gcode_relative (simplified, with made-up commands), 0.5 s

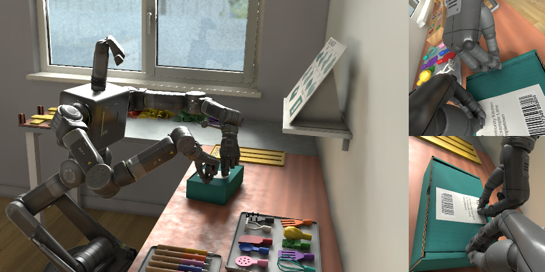R 587 -122 89, 5 8 -100, 49 87 10, 0, tips 15 44 124, 24 50 125, 7 50 125, -10 42 57, -22 42 52. L 628 -26 89, 0 0 -100, -33 94 0, 0, tips 14 -43 123, 19 -50 125, 5 -47 123, -10 -43 56, -22 -42 51. Base. Camera 1089 -1510 731, -33 89 -30, 93 36 4

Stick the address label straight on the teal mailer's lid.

T1 G91 G1 X0.1 Y0.4 Z0.0
T1 M100 (ring) -0.9 0.2 -1.1
T1 M100 (little) -0.2 0.1 -0.9
T2 G91 G1 X-19.7 Y-0.6 Z2.1 A-0.2 B0.2 C9.4 S0.1
